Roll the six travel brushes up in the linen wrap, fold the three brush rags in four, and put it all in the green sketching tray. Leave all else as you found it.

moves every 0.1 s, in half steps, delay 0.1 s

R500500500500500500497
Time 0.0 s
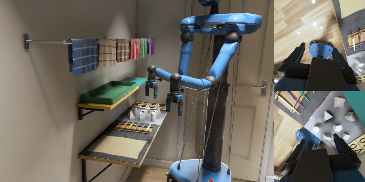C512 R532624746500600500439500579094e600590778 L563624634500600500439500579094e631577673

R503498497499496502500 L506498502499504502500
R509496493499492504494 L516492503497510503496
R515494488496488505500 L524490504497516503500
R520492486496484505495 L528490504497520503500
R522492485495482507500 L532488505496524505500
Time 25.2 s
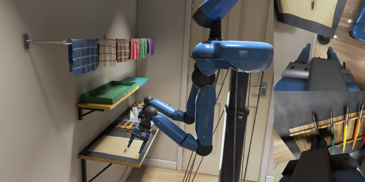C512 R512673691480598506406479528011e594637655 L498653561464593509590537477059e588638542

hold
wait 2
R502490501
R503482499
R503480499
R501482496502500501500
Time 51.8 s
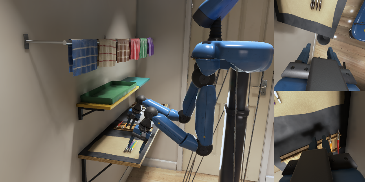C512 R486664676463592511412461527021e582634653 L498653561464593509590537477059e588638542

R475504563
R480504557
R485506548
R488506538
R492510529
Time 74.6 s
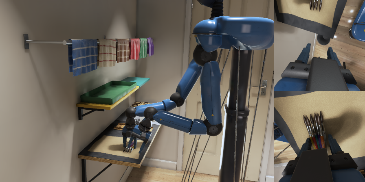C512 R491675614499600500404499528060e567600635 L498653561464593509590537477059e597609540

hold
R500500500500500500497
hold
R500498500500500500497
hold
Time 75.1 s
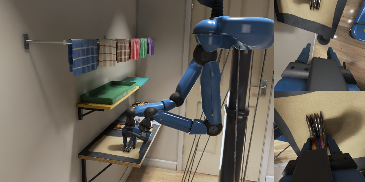C512 R491676614499600500404499528054e567600635 L498653561464593509590537477059e597609540

hold
R502500501500500500497
hold
hold
R500500500500500500497
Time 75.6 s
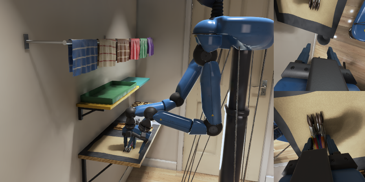C512 R491676614499600500404499528048e567600635 L498653561464593509590537477059e597609540

hold
hold
hold
hold
hold
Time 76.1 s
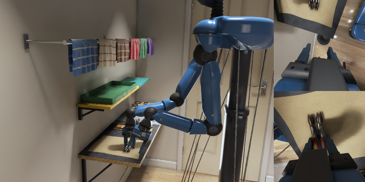C512 R491676614499600500404499528045e567600635 L498653561464593509590537477059e597609540

R500498500500500500497
hold
R500500500500500500497
hold
hold
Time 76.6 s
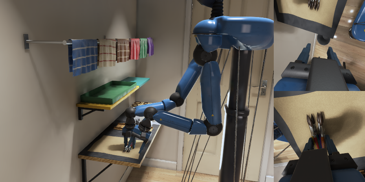C512 R491675614499600500404499528044e567600635 L498653561464593509590537477059e597609540

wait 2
R500498500
R499496502
R497494501501500503500
R496494501
R493498502
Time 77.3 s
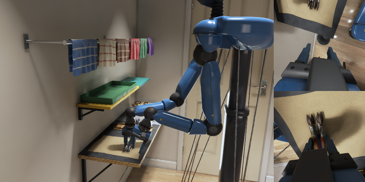C512 R491675614498600501404498528044e567600635 L498653561464593509590537477059e597609540

R489498502
R483498505
R480498508
R478500507
R479498505
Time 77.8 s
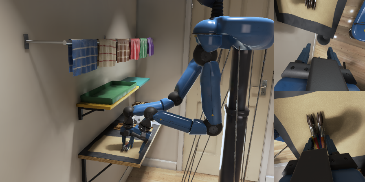C512 R487675615498600501404498528044e564598635 L498653561464593509590537477059e597609540

R483498505
R486500504
R490502503
hold
R500502500
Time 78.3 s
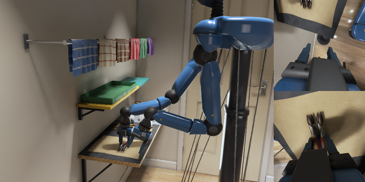C512 R482675616498600501404498528044e559595635 L498653561464593509590537477059e597609540

R500504500
hold
hold
R500500500500500500504
hold
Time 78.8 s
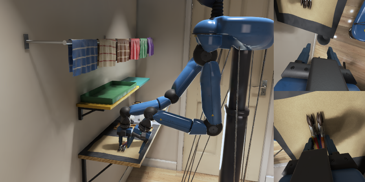C512 R482675616498600501404498528044e558594635 L498653561464593509590537477059e597609540

hold
hold
R500500500500500500505
hold
R500498500500500500505
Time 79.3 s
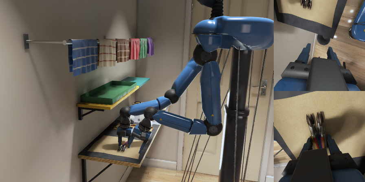C512 R482676616498600501404498528053e558594635 L498653561464593509590537477059e597609540

hold
hold
R502496501499500502500
R502490501501500504504
R504484501502500507500
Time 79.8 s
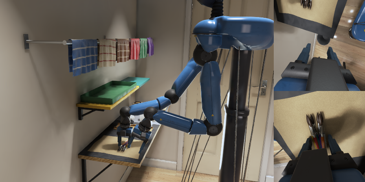C512 R482675616497600501404497528058e559595635 L498653561464593509590537477059e597609540

R504482499501498509500
R504488499502498507500
R502494501
hold
hold
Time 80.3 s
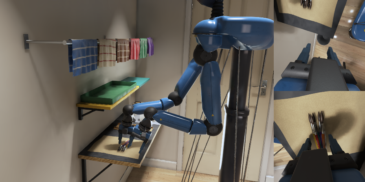C512 R483672617491600502404491527062e564598636 L498653561464593509590537477059e597609540

R501490503502500507500 L503502503499502502503
R502482505504500514503 L506502508501502503500
R508478507506500519500 L507502511502502505500
R510478508507500522505 L508504513502502505505
R516480510505500521500 L507506515501502504500
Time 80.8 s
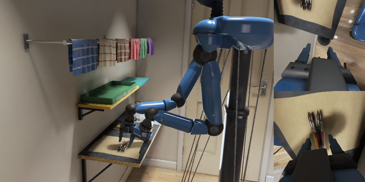C512 R484669618482598505405482527062e571602637 L499654562462592510589540476061e599609539

R521484514504500518508 L507506515502502505500
R529488515505500517500 L507504515502500505500
R535488515505500517503 L509504516502500507504
R541488515507500517500 L510504519502500507500
R544490514507500517500 L510506519502500507500
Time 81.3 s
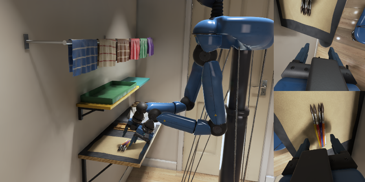C512 R491664621465593509410464525073e587608640 L501655567457590512586545476068e603608537

R545492512505500517500 L510506519502500507500
R543494509505500517504 L512508521504500508505
R544500507504500518500 L515512524505500510500
R548504502505500521500 L518514528504500514503
R553508500505500521500 L523518531504500518500
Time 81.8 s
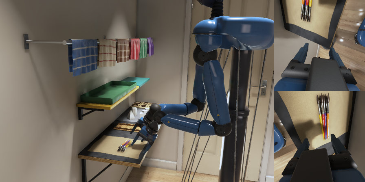C512 R503662624450585514418448523077e606611647 L504658573450586514583552477073e607607532

R556512499507500522504 L526522535505500521503
R558514497507500522500 L528526535506500524500
R556518497505500521500 L528528535506500524503
R550522497504500518500 L526528535508500520500
R544522496505500517504 L523528531507500517503
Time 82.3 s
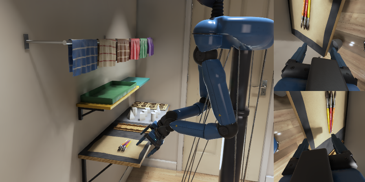C512 R519666624433572519431431520081e623609657 L511664582434573518570568480082e608604519

R532522499504500512500 L518528526505500515500
R520524499502500507500 L512526519503500510500
R504524499 L504528514
R493526502 L493528513
R483528505 L485528512
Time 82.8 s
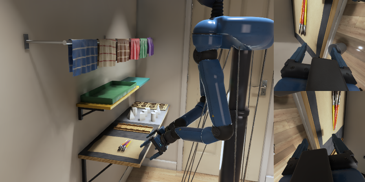C512 R526672623426564521438423517085e625608662 L515672589426564520562577482085e600604515

R478528507 L481528512
R476528506 L478526513
R476526506 L477526511
R479520505 L480520508
R485516505 L485514505
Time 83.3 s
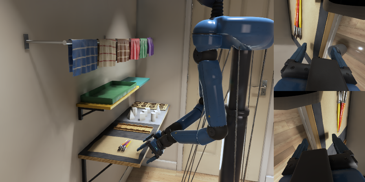C512 R520680625426564521438424518085e621609657 L510680592426564520562576482085e597607523

L495508502
hold
hold
R500500500
L500500500
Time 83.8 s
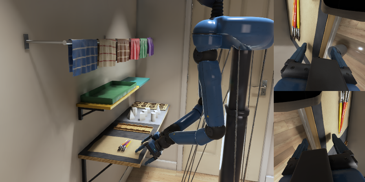C512 R518682625426565521438424518085e620610656 L508682593426564520562576483085e596608525

R500502500
R500504500 L497502501
R500504500 L499504502
R500504500 L500504500
R500504500 L500506500
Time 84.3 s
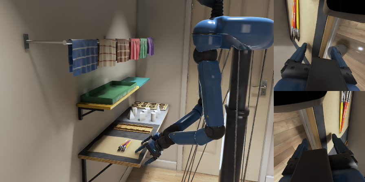C512 R518683626426565521438424517085e620610655 L508683593426565520562576483085e595608526

R500504500 L500506500
R500506500 L500504500
R502506501 L500504500
R503504499 L500506500
R501504498 L500506500
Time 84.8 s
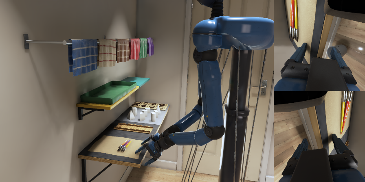C512 R518684625426564521438424517085e619610655 L508684593426564520562577483085e595608526

R500506500
R500500500500500500500 L500500500500500500500
hold
hold
hold
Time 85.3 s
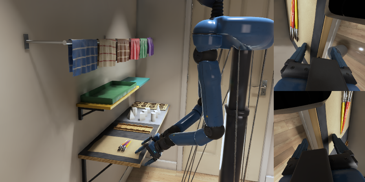C512 R518684625426564521438423517085e619610655 L508684593426564521561577483085e595608526

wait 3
R499502502 L501502498
hold
hold
L500504500
R503502499 L502504501
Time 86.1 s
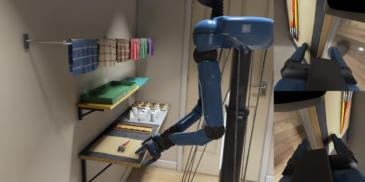C512 R518684625426564521439423517085e619610655 L508684593426564521561577483086e595608526

L504504499
R506502500 L507504498
R509502499 L510502495499500497500
R511502498 L513502494
R514502496 L515504495
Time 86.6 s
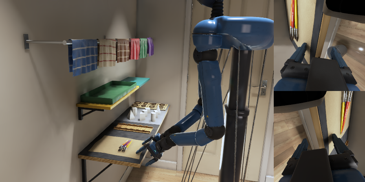C512 R520684625426564521439423517085e619610656 L510684593426564521561577483086e595608525

R517502495 L517504495
R517502495 L518502496
R517502495 L519502494
R517502495 L519504494
R517502495 L517502495
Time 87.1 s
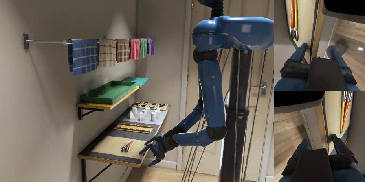C512 R524684624426564521439423517085e621609658 L514684591426564521561577483086e596607522

R516502497 L517502495
R514502496 L515504495
R512502496 L514502496
R510502497 L512502496
R507502498 L508502496
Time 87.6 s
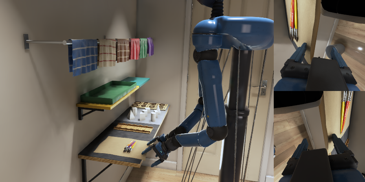C512 R528684623426564521439423517085e621609660 L518684590426564520561577483086e596606519

R504502499 L504502499
hold
hold
R500500500499500497500 L500500500
R498496499499500497487 L497496501501500498486
R496492501 L495492502
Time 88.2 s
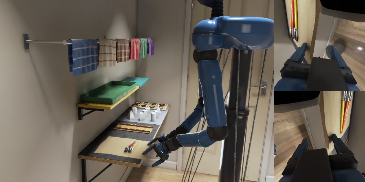C512 R528684623426564521438423517085e622609660 L519684590426564520562577483085e595606518

R493488502500500500474 L492490504501500498474
R490486503 L492488504
R490486503500500500472 L493488502498500499477
R489486502 L489488500
R490488505499500497485 L489488500499500497485
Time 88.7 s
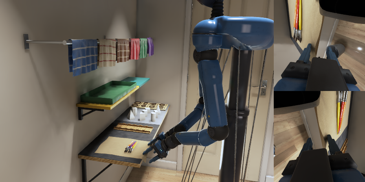C512 R526681623426564520438423518047e622609660 L517681591426564521562577483047e596606518

R488484504 L488484504
R490486503500500500486 L490486503500500500486
R490486503 L490486505
R490488503500500500490 L492488504500500500490
R493492502 L495490502
